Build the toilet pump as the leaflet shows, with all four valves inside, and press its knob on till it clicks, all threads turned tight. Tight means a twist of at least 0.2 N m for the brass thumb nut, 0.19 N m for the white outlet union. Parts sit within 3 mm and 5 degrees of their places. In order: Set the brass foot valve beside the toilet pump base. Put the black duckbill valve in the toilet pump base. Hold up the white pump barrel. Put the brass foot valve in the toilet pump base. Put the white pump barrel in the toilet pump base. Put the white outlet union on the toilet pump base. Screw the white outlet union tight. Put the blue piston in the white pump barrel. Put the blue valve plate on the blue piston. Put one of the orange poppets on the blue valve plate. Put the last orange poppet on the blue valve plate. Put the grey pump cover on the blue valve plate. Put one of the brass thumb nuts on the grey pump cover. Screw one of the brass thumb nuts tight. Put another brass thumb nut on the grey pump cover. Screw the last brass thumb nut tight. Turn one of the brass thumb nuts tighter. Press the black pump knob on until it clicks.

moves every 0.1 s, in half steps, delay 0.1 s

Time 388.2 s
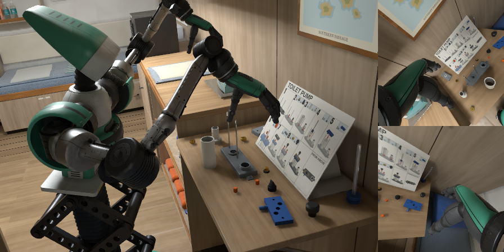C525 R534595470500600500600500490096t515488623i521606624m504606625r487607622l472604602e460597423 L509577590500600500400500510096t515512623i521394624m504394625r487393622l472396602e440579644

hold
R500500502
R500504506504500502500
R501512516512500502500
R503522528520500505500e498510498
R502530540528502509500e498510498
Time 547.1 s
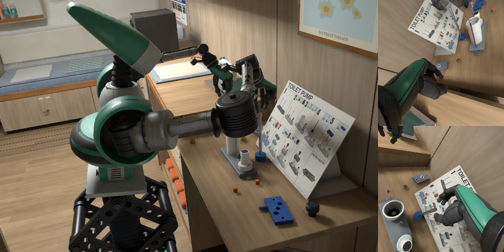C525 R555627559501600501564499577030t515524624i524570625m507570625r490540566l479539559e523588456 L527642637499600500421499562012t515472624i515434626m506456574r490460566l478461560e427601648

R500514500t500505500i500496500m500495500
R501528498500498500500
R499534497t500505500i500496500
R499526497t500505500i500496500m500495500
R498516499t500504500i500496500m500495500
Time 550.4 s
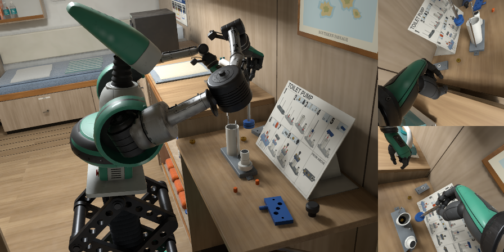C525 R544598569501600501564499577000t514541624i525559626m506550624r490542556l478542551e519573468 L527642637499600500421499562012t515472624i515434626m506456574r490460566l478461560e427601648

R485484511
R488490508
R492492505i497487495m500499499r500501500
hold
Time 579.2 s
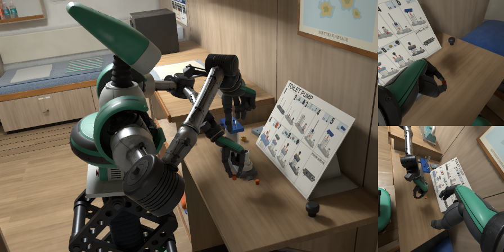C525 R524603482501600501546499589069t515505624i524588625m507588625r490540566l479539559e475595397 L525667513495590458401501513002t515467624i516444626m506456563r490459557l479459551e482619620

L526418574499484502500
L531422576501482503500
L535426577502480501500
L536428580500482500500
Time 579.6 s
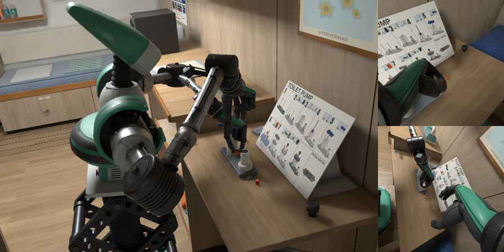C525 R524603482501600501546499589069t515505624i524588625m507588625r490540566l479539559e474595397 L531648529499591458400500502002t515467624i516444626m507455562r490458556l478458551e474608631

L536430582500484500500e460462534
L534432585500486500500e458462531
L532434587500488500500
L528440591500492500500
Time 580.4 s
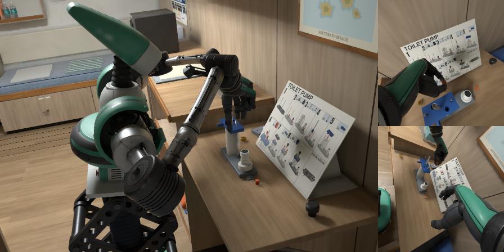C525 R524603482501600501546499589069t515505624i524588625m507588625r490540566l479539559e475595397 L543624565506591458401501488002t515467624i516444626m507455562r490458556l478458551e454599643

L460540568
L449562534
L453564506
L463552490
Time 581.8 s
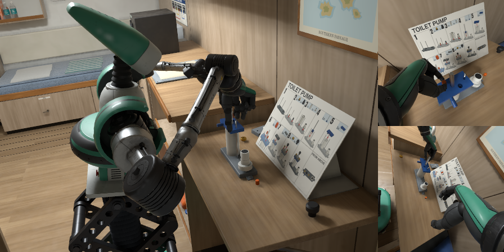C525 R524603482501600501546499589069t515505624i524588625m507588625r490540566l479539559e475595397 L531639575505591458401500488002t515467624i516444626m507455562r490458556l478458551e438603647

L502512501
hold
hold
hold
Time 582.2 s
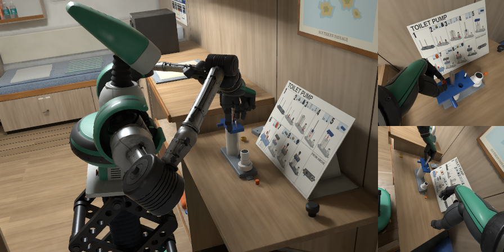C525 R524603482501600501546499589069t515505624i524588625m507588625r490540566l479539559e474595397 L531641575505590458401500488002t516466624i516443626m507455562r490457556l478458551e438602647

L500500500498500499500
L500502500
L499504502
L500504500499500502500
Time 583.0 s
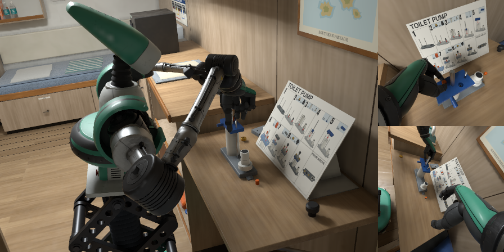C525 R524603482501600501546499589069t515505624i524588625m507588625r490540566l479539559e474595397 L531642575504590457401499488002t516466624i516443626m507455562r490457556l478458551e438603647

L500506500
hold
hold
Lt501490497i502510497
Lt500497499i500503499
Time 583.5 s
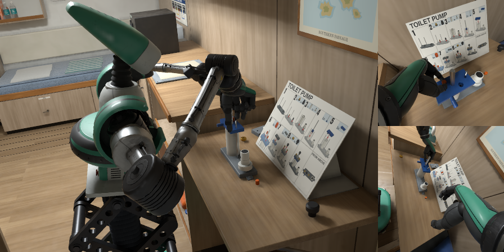C525 R524603482501600501546499589069t515505624i524588625m507588625r490540566l479539559e474595397 L531643575504590457401499488002t516466624i516443626m507455562r490457556l478458551e438603647

Lt500501500i500499500
L500498500t500501500i500499500
Lt500502500i500498500
L500496500t500502500i499498500
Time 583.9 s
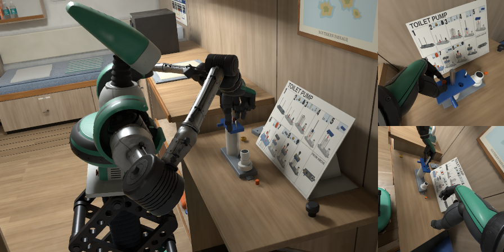C525 R524603482501600501546499589069t515505624i524588625m507588625r490540566l479539559e474595397 L531643576504590457401499488005t516468625i516442626m507455562r490457556l478458551e438603647

L500480500t500505500i499493500m500500502r500501501l500501501
L500460500t500509500i499489500r500501502
L498442499t500507500m500501507r500502506l500501504
L498432499500502500500m500503506r500501504l501503505
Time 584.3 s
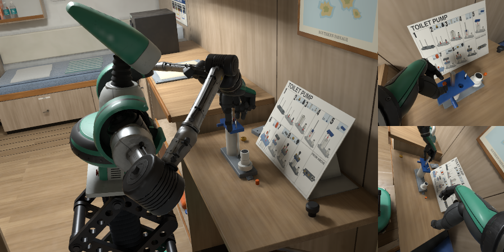C525 R524603482501600501546499589069t515505624i524588625m507588625r490540566l479539559e474595397 L531638576505590457401499488016t516475625i515433626m507455564r490458557l478459552e438602647

L499422497500506500500m500501507r500503504l501501506
L500416494500510500500m500500505r500502503
L500420478503518499500r500501503l500499503
L499436461503526499500r500500502l500500502
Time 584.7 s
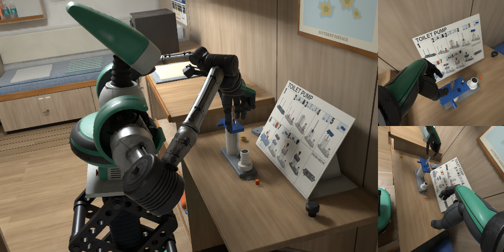C525 R524603482501600501546499589069t515505624i524588625m507588625r490540566l479539559e474595397 L531622575503590457400500492019t515477625i515430626m507457572r490461563l479461558e441599647

L502480439504534500500m500500501e554488486
L508526422504540500500r500499501
L516554410504542500500t500499500r500499501
L523558404503540499500r500499501
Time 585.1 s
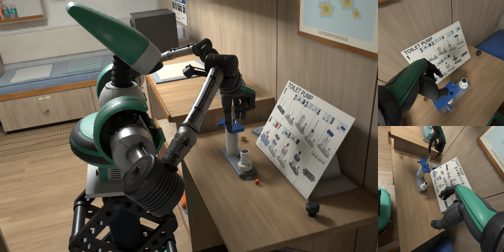C525 R524603482501600501546499589069t515505624i524588625m507588625r490540566l479539559e475595397 L531621562493592460401500517019t515477625i515430626m507457574r490460565l479461559e454599643

L526556401503540497500r500500501
L528550402503540497500e587518451
L531546407503540497500e582516445
L531546411503538497500
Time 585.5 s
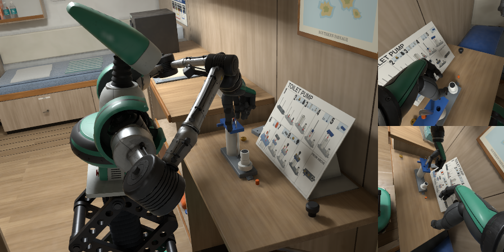C525 R524603482501600501546499589069t515505624i524588625m507588625r490540566l479539559e475595397 L536631543483593466410500544018t515476625i515430626m507457574r490460566l479461559e472602634

L527548422502536494500
L521546437502532494500
L515540459501524496500
L507530475501514498500
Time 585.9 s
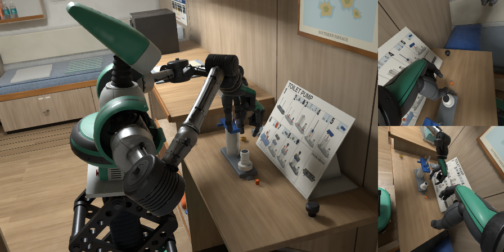C525 R524603482501600501546499589069t515505624i524588625m507588625r490540566l479539559e475595397 L541641528478594473423500564018t515476624i515430626m507457574r490460566l479461559e483607623

L502518488501508498500
L500508496
L501504498
hold
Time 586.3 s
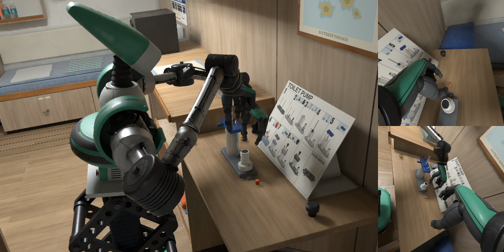C525 R524603482501600501546499589069t515505624i524588625m507588625r490540566l479539559e475595397 L542644526477594475427500568018t515476624i515430626m507457574r490460566l479461559e484609621

L500500500
hold
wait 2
B500501499
B499506490
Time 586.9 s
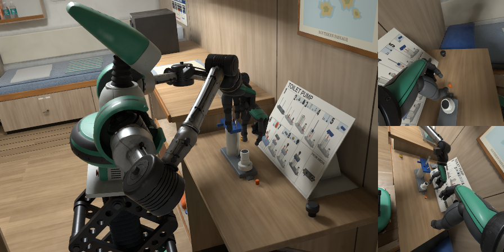C525 R524603482501600501546499589069t515505624i524588625m507588625r490540566l479539559e474595397 L542644526477594475427501568018t515476625i515430626m507457574r490460566l479461559e484609621

B498515474
B496526456
B495535443
B495540434
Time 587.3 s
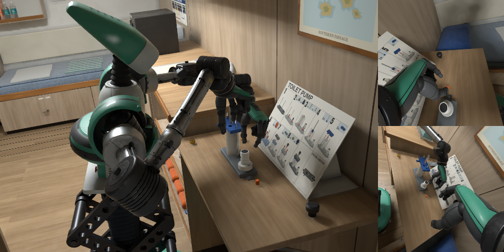C525 R517603480501600501555499584069t515505624i524588625m507588625r490540566l479539559e458595402 L539645522475594478435500576018t515476625i515430626m507457574r490460566l479461559e491609623

B496541432
B496538436
B496531448
B497521464
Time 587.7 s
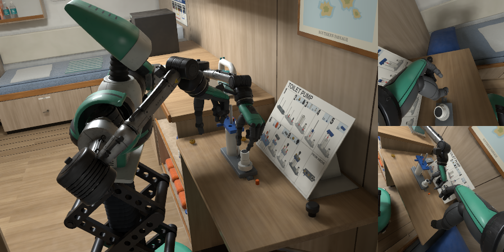C525 R504603481502600500569499573069t515505624i524588625m507588625r490540566l479539559e433595412 L533644518471594482449501586018t515476624i515430626m507457574r490460566l479461559e504609625

B498510483
hold
hold
hold
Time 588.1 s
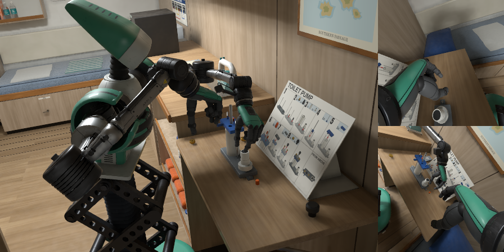C525 R502603480502600500571499571069t515505624i524588625m507588625r490540566l479539559e429595414 L532644516471594483451501587018t515476624i515430626m507457574r490460566l479461559e506609625

hold
hold
Ri499501500m499499500
Rt500496501i498505501m499489498
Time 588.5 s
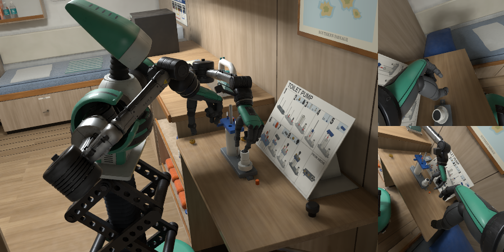C525 R502603480501600500571499571069t515505624i524588625m507588625r490540566l479539559e429595415 L532644517471594483451501587018t515476624i515430626m507457574r490460566l479461559e506609625

Rt500490500i495511500m498467481
Rt500486499i493514499m499460463
Rt500487498i493511498m501471457
Ri496506498m501487471
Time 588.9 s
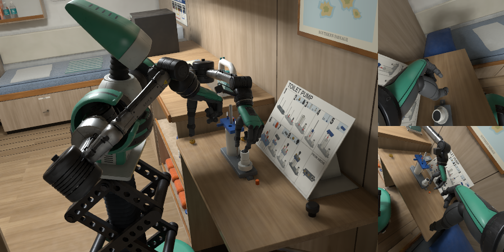C525 R502603480501600500571499571068t515493624i518602625m505551598r490540566l479539559e429595414 L532644516471594483451501587018t515476624i515430626m507457574r490460566l479461559e506609625

Rm501496488
Rm500498493
hold
R506508506t500505501i500495500m500500497 L504498510
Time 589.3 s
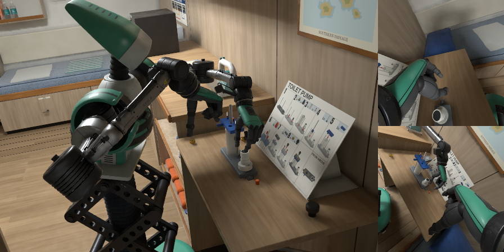C525 R502603480501600500571499571070t515488623i515602625m506543576r490540566l479539559e429595414 L532644516471594483451501587018t515476624i515430626m507457574r490460566l479461559e506609625

R513524517500502500500t500511501i500490500 L509496528502500496500
R527548527500506500500t500512501i500490500 L520492553502498494500
R540568534500512500500t500513501 L535486574504498492500
R552584540500518500500t500513500i500493499 L544480588506496490500
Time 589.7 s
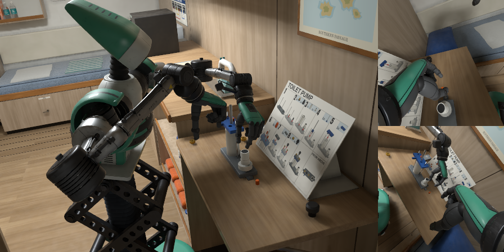C525 R507611485501600500573499568051t515500624i515590626m506544574r490540566l479539559e432595415 L536643526474595484450501587018t515476624i515430626m507457574r490460566l479461559e503608631

R558592543502520500500t500512500i500489500 L546476596509496486500
R560594545502522500500t500510500i500488500 L539478602509496486500e465478556
R560592547500524500500t500510500i500488500 L529482607511496486500
R562592551500524498500t500510500i500490500 L519494611511496486500
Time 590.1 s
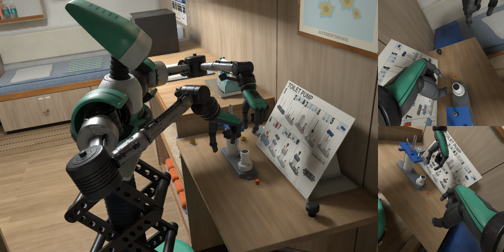C525 R518627492500600501581499558034t515513625i515579626m506544574r490540566l479539559e440596415 L544640543482598489448501585018t515476624i515430626m507457574r490460566l479461559e499606640

R561592555502526498500t500509500i500495500e581512524 L511510613509496486500
R559590557502526498500t500499500i500497500e585514532 L509526613508498490500
R559588557500526498500t501509498i501487497m500500498r500500499l500500499e586518538 L507534610506498492500
R559590555500526498500t500502500i499498500m501500500r499500500l501500500e588528548 L507542608506498492500
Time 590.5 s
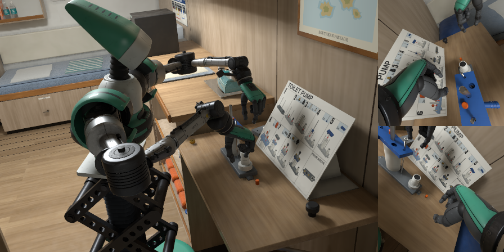C525 R531648505499600502591500542021t515521624i516569625m506543574r490540566l479539559e461600422 L547643569492600495446500584018t515476624i515430626m507457574r490460566l479461559e484605655

R558594555502528498500t501510498i501492498m500500499r500500499l500500499e582536550 L507546606504498492500
R552592550502528498500t499499500i499506501m500500501r500500501l500500501e572540551 L507548604504498494500
R546586542502526498500 L509548603504498494500
R537570530500520498500t499496501 L509546599504498494500
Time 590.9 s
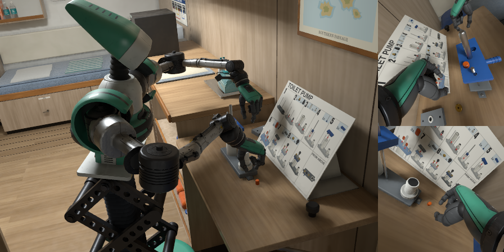C525 R542666515499600504597500525016t515525624i515569625m506543574r490540566l479539560e476607432 L549653590497600497445500583018t515476624i515430626m507457574r490460566l479461559e472605663

R523552519500514498500t500498501 L506542590504498496500
R514530509500510498500 L505530574502498496500
R508514502 L502516552
R504506500 L498506532502500498500
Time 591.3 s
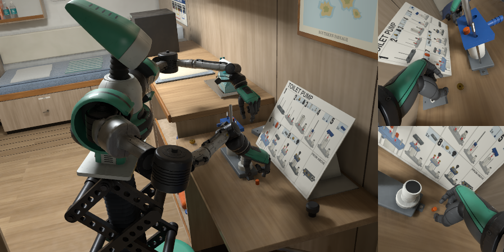C525 R546674517500600504598500517019t515523624i515570625m506543574r490540566l479539560e480611437 L550659606499600499444500583018t515476624i515430626m507457574r490460566l479461559e465605666

L499502516
hold
hold
L500498500
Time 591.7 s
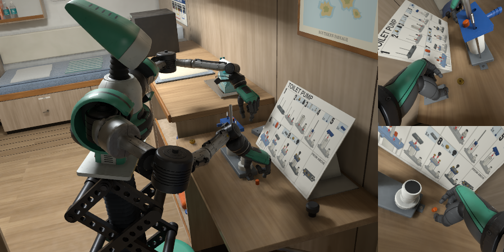C525 R546674517500600504598499517019t515523624i515570625m506543574r490540566l479539560e480612437 L550660608500600500444500583018t515476624i515430626m507457574r490460566l479461559e464605666

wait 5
L500498498
hold
hold
hold
R500510502t500502500
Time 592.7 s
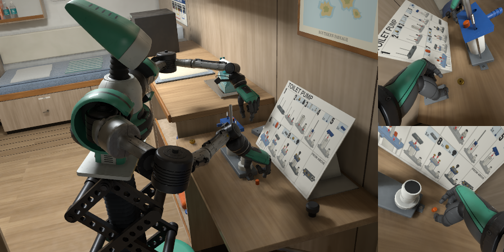C525 R546674517500600504598499517019t515523624i515570625m506543574r490540566l479539560e480612437 L550659607500600500444500583018t515476624i515430626m507457574r490460566l479461559e464605666

R498522504500500498500t501509499i501493499m500500499r500500499l500500499
R498526504t500503500i500499500m499500500r499500500
R500522502t500506499i500495499m500500499r500500499
R500512500t501513496i502488497m500500498r500501498l501500498
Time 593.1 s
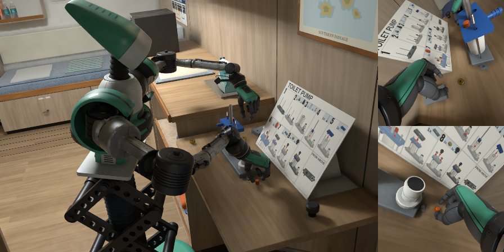C525 R546678518501600504598498517012t515529624i516567625m506543574r490540566l478539559e480613437 L550659607500600500444500583018t515476624i515430626m507457574r490460566l479461559e464605666

Rt500498500i500500501m500500501r500500501l501500501
Ri499503501r500500501
Rt499490502i498507502l500500501
Rt500496501i499502500
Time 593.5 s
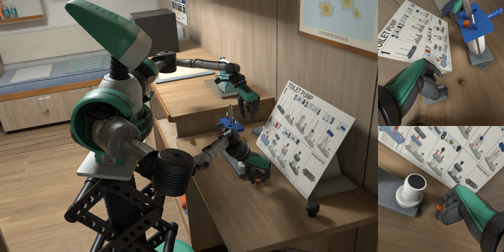C525 R546679518501600504598498517013t515528624i515567625m506543574r490540566l479539560e480614438 L550659607500600500444500583018t515476624i515430626m507457574r490460566l479461559e464605666

Rt500504500i500496500
Rt500506500i500494500
Rt500506500
Rt500504500i501495500
